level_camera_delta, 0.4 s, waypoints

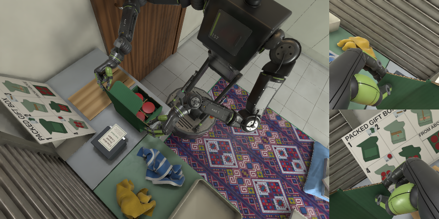R -209 684 390, 15 42 -89, -98 -1 -17, 0, tips 17 39 124, 20 52 125, 7 45 63, -10 43 56, -22 41 51. L -5 685 214, -91 42 2, 2 0 100, 0, tips 16 -42 123, 23 -55 125, 6 -58 125, -10 -43 56, -22 -42 51. Base. Camera 872, 9 91 40, 100 -10 0

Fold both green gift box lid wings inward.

R535500505500522500500t503517494i499486493m500500500r500500500l500500500 L500500535501478500500t501489496i499505498m500510496r500500500l501500501 B500500500
